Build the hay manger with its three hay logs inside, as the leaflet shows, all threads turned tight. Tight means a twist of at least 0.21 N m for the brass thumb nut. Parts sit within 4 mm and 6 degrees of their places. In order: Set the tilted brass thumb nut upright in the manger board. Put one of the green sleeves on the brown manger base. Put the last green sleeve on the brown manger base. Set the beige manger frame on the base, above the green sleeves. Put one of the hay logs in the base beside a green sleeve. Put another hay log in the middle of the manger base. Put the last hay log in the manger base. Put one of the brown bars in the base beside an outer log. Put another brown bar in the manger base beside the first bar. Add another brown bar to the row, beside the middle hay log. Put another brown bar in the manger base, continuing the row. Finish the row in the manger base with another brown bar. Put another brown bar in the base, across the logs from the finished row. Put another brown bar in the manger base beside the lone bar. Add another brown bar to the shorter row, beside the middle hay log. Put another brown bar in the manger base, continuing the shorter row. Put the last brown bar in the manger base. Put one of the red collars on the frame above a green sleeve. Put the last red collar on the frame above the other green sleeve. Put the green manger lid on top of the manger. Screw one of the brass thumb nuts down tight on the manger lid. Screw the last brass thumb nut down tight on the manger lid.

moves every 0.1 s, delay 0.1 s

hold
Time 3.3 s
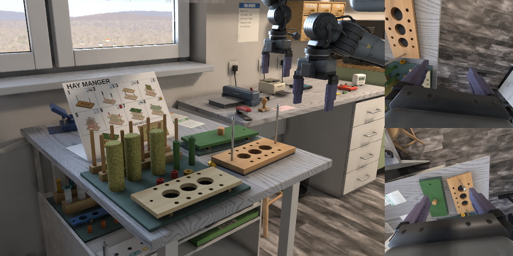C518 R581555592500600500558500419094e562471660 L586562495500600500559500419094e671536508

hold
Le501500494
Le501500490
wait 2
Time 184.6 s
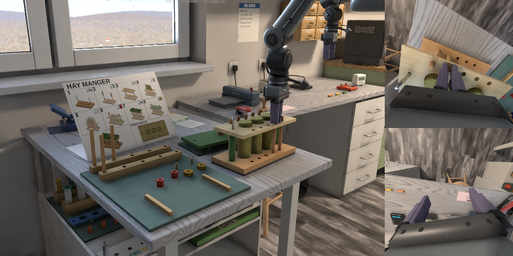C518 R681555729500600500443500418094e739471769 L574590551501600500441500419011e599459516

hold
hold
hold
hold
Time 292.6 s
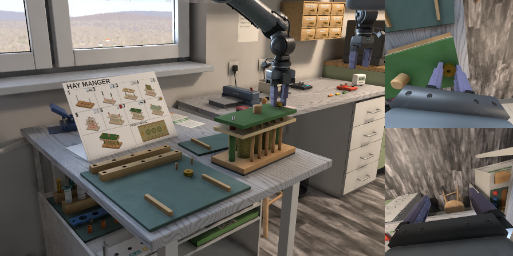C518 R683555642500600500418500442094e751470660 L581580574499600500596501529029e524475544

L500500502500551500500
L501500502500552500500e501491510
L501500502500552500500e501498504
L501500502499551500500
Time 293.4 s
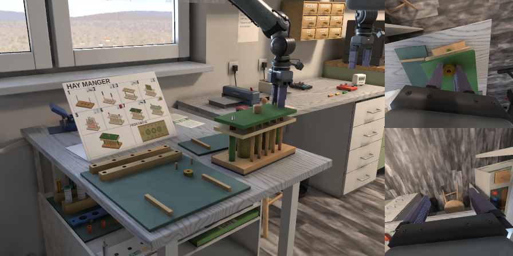C518 R683555642500600500418500442094e751471660 L581580574499600500519500402029e524472547

L501500501499542499500
L501500501499533500500
L501500501500519500500
hold
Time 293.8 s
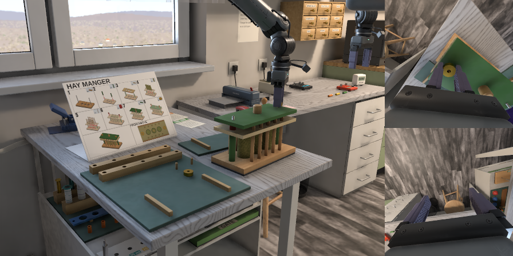C518 R683555642500600500418500442094e751471660 L581580574499600500457500410029e524471548

hold
hold
L501500501500499500511
hold
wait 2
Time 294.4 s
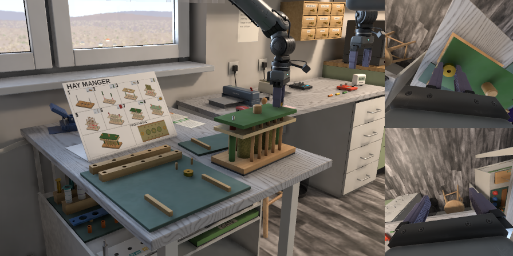C518 R683555642500600500418500442094e751471660 L581580574499600500452500412029e524471548

hold
hold
L500500500500493500500
L500500500500480500500
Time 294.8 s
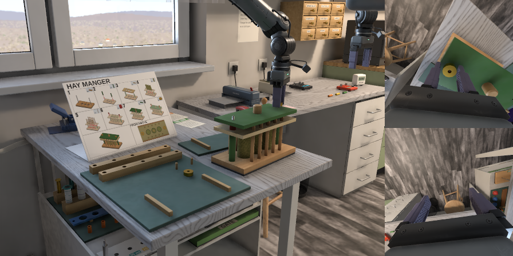C518 R683555642500600500418500442094e751471660 L581580575499600500452500412040e524471549

L500500500500465500500
L500500500500454500500
L500500500500448500500e499507493
L500500500500446500500
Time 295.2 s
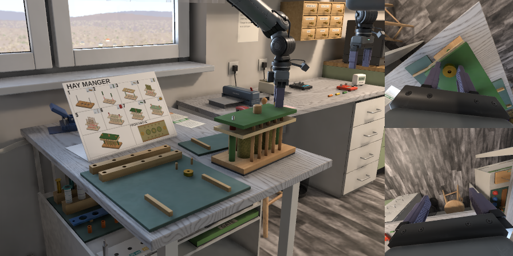C518 R683555642500600500418500442094e751471660 L581580575499600500499500400040e524473546

L500500500501445500500
L499500499501445501500e500506494
L500500499500445500500
L501500501500446500500
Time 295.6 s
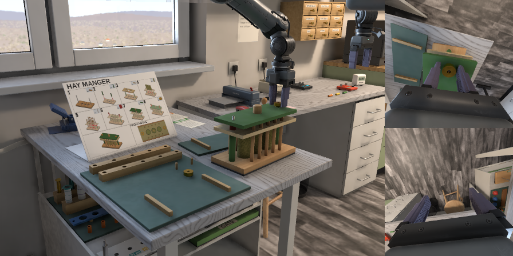C518 R683555642500600500418500442094e751471660 L581580574499600500573500432040e524476543

L500501500500446500500
L500500500500445500500e500506494
L499500500500445501500
L500500500500446501500
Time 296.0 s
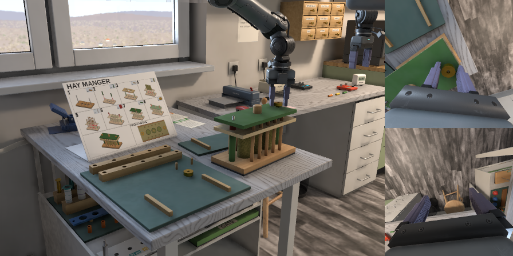C518 R683555642500600500418500442094e751471660 L581580574500600499600500509040e524480540

L501500500501446500500
L500500500501446500500e501504496
L500500500500445500500
L500500501500445500500
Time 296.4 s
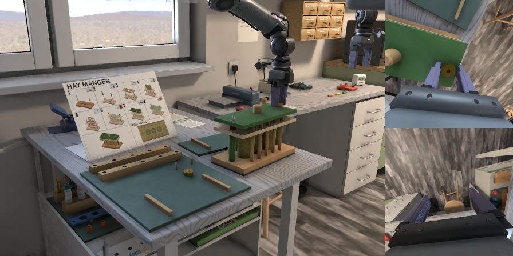C518 R683555642500600500418500442094e751471660 L581580574500600500561500579040e524482538

L500500500500446500500
L500500500500446500500
L500500500500446501500e500504498
L500500500500445501500
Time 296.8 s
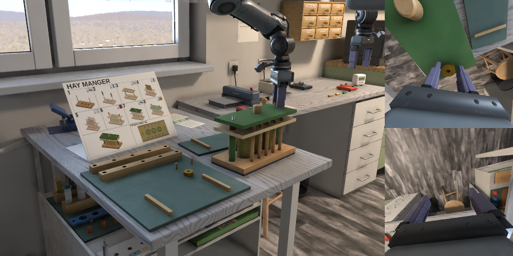C518 R683555642500600500418500442094e751471660 L581580575500600500482500598040e525486535

L500500500500445500500
L500500500500446500500e499498501
L500500500500446500500e499494505
L500500501501445500500
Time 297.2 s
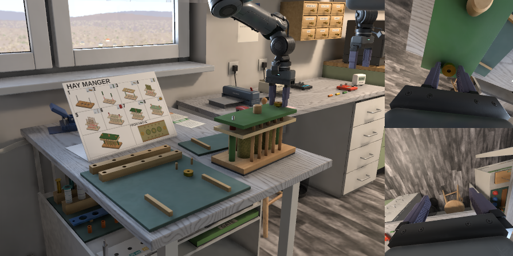C518 R683555642500600500418500442094e751471660 L581580574500600499415500553040e525486535

L500500500500450500500
L500500499500459500500
L500500500500473500500e500501500
L500500500500489500500
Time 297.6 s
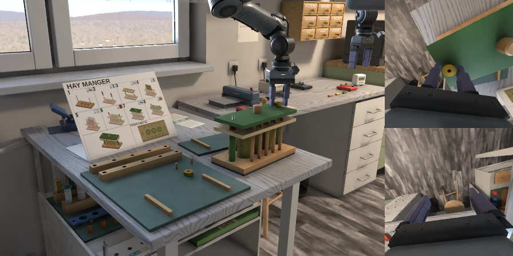C518 R683555642500600500418500442094e751471660 L581580575500600500401500488040e525488534

L500500500500498500500
hold
L500500500500500500477
hold
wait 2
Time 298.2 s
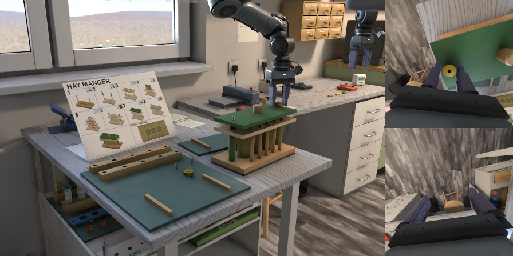C518 R683555642500600500418500442094e751471660 L581580575500600500404500472040e525487535

hold
hold
hold
hold
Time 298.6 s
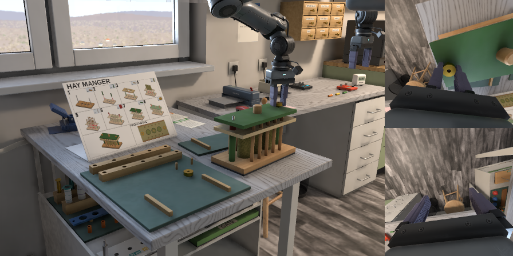C518 R683555642500600500418500442094e751471660 L581580574499600500404499472029e525487535

L501500500500507500500
L501500500500521500500
L501500500500535500500
L501500500500546500500
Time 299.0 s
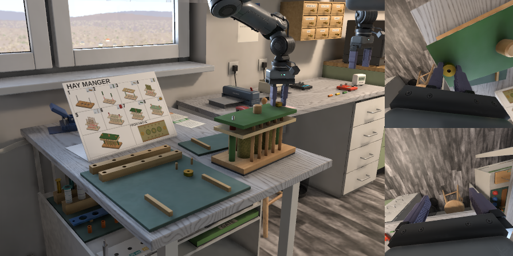C518 R683555642500600500418500442094e751471660 L581580574499600500401499486029e525487535

L501500500500552500500e499493505
L500500500499554500500
L500500500499555500500
L500500500500555500500
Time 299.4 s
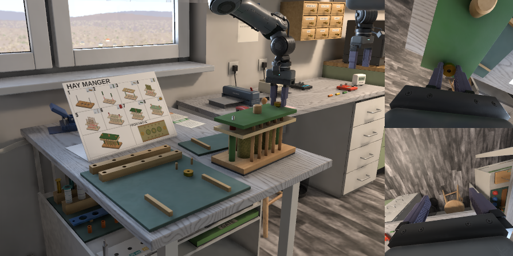C518 R683555642500600500418500442094e751470660 L581580574499600500425500566029e525485536

L500500501499554500500e498494506
L500500501499554500500
L499500501499554500500e499493507
L499500501499554500500
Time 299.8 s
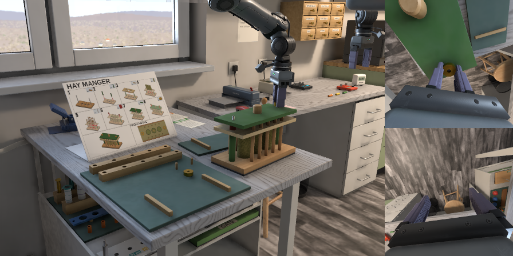C518 R683555642500600500418500442094e751471660 L581580574499600500498500600029e524483538

L499500501499555500500e498491507
L499500502499555500500
L499500502499554500500
L500500502500554500500e500493507
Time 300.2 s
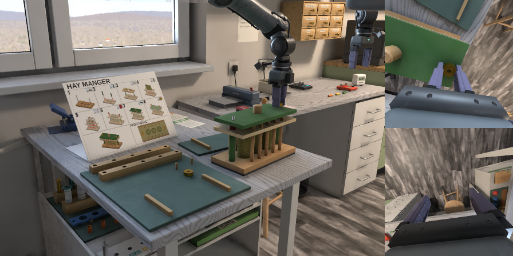C518 R683555642500600500418500442094e751471660 L581581574499600500573501568029e524479541

L500500502500554500500
L500500502500554500500
L500500503500554500500e500490509
L500500503499555500500
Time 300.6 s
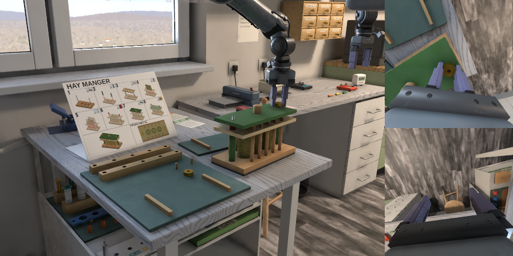C518 R683555642500600500418500442094e751471660 L581581574499600500600501503029e524477543

L501500503499555500500
L501500502500554499500
L501500502500554499500
L501500502500555499500e501499501
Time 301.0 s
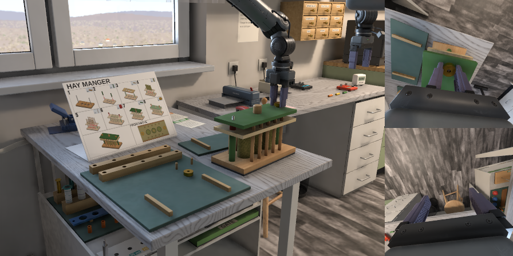C518 R683555642500600500418500442094e751471660 L581581574499600500562500422029e524473547

L502500502500555499500
L502500502499554499500
L502500502499549499500
L502500501499541499500
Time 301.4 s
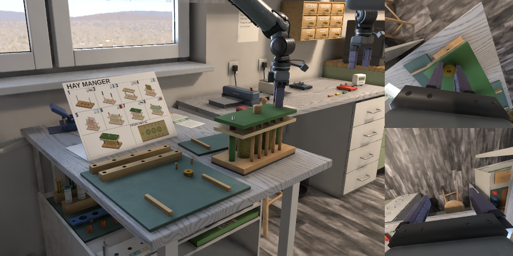C518 R683555642500600500418500442094e751471660 L581581574499600500485500401029e524471548

L502500501499527499500
L502500501499512500500
L502500501500503500500
hold
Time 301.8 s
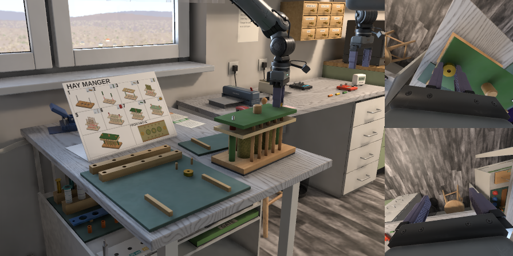C518 R683555642500600500418500442094e751471660 L581581574499600500453499412029e524470550

hold
L501500500500500500500
hold
hold
hold
L500500500500500500500
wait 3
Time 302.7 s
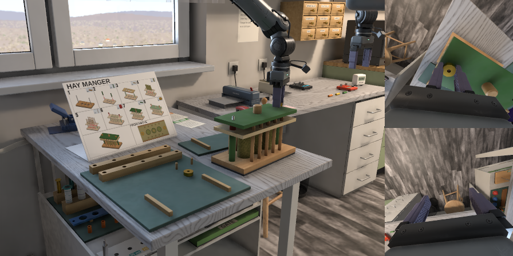C518 R683555642500600500418500442094e751471660 L581581574499600500452500412029e524470550

L500500500500500500511
hold
hold
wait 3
L500500500500496500500
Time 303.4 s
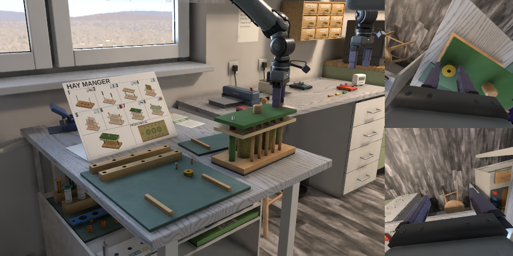C518 R683555642500600500418500442094e751471660 L581581574499600500452500412040e524470550

L501500500500484500500
L501500501500470500500
L501500501500458500500
L500500500500450500500
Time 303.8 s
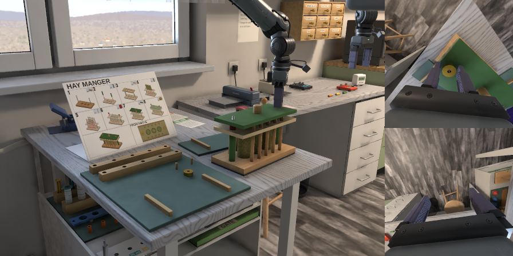C518 R683555642500600500418500442094e751471660 L581581575499600500475499403040e524471549

L500500499501446500500
L500500500501445500500e500507493
L500501500500446500500
L500500501500446500500
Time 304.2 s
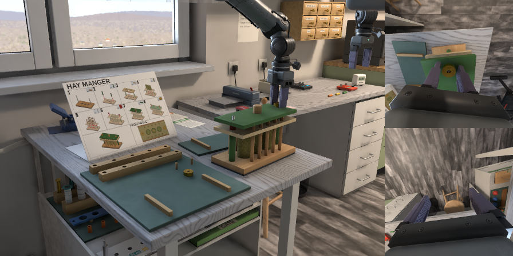C518 R683555642500600500418500442094e751471660 L581581574500600500552500414040e524475545

L500500500500445500500
L500500500500445501500e499506495
L500500500500446501500
L500500501501446501500
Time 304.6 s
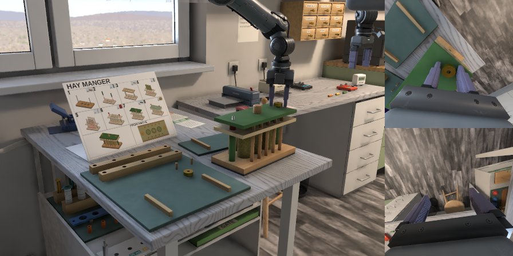C518 R683555642500600500418500442094e751471660 L581581574500600499596500471040e524478542

L500501499500445500500e500506494
L500500499500445500500
L500500501500446500500
L500500501501446500500
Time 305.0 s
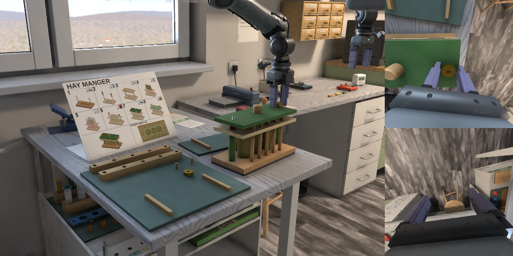C518 R683555642500600500418500442094e751471660 L581581574500600499580501560040e524481540

L500500500500445501500e501506497
L500500499500446501500
L500500500500446500500
L500500500500445500500e501505496
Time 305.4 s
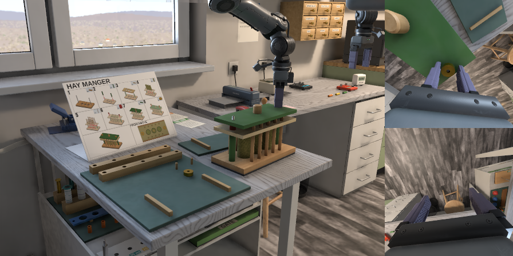C518 R683555642500600500418500442094e751471660 L581581575499600500510500599040e524484537

L500500500500446500500
L501500501501446500500
L500500500500446500500e502505497
L500500500500445500500
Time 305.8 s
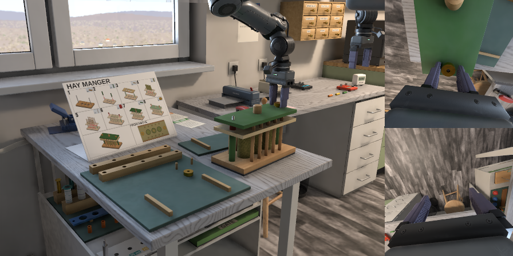C518 R683555642500600500418500442094e751471660 L581581575500600500433500574040e525487535

L500500500500445501500e499497504
L500500499500448500500e500495505
L500500501500456500500
L500500500500466500500
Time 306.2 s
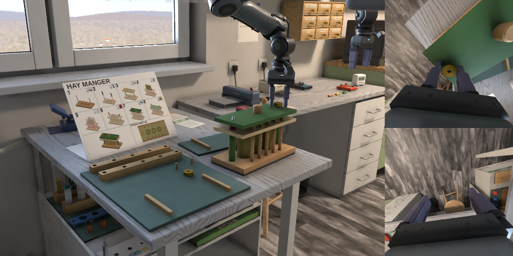C518 R683555642500600500418500442094e751471660 L581581575499600500400499502040e525486535

L500500500500482500500
hold
hold
L500500500500500500477
